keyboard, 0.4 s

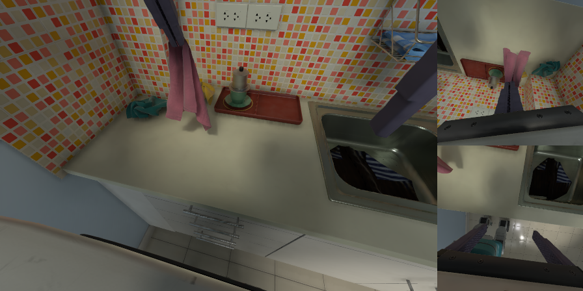R 250 112 115, 0 100 0, 97 0 -25, 128. L -84 90 364, 12 83 54, -99 16 -4, 3. Base. Head 14 49. Camera 427, 0 75 66, 100 0 0

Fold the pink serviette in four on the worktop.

L> d16 r22 s3 i6 e15 j1
